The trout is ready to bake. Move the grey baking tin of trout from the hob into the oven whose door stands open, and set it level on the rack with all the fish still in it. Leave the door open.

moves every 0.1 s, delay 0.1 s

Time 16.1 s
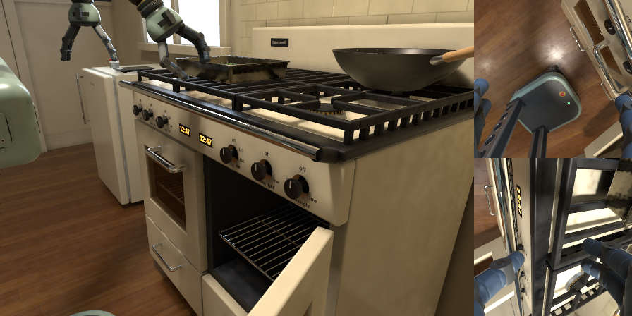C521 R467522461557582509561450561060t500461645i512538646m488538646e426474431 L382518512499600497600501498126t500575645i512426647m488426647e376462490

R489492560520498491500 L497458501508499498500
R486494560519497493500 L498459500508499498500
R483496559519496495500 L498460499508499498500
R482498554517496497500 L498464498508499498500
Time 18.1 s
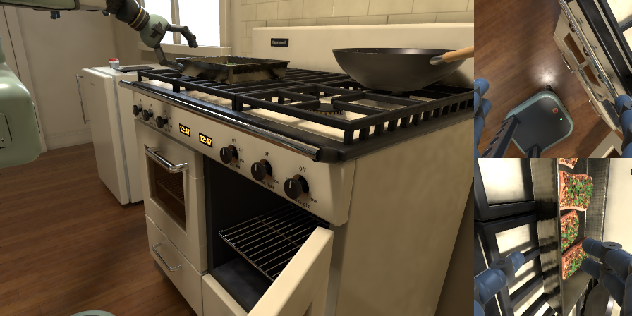C521 R456518505566559546548419534060t500461645i512538646m488538646e414482452 L380488512505598517600495500126t500575645i512426647m488426647e371441481

R507503504
R511505507t500505500i500495500m500495500
R515507509t500505500i500495500m500495500
R517507509t500505500i500495500m500495500
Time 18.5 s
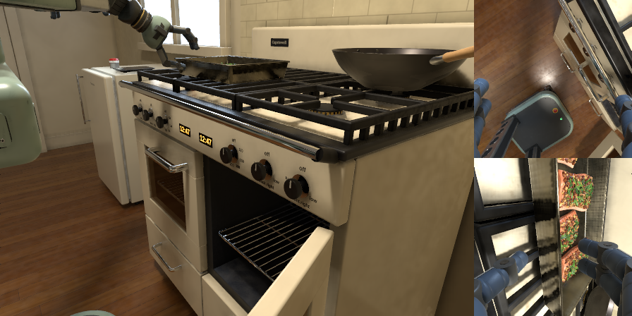C521 R458519506566559547548419534051t500465646i512533646m488533646e415483453 L380488512505598517600495500126t500575645i512426647m488426647e371441481

R517507509500499500500t500505500i500495500m500495500
R515507509t500505500i500495500m500495500 L501499499
R513507508t500505500i500495500m500495500
R511506506t500505500i500495500m500495500
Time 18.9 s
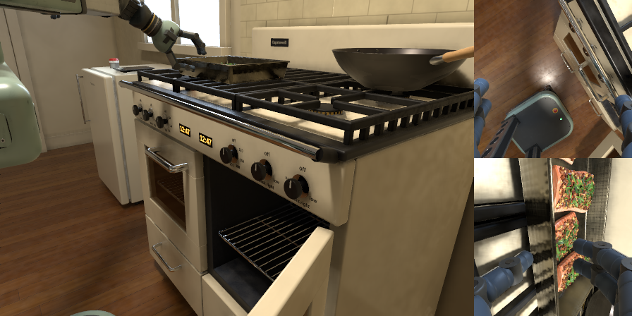C521 R464522510566559547548419534040t500471646i512528647m488528647e420485456 L380488512505598517600495500126t500575645i512426647m488426647e371441481

R508506504t500505500i500495500m500495500
R504506502t500505500i500495500m500495500
R502506501t500505500i500495500m500495500
R501505500t500505500i500495500m500495500
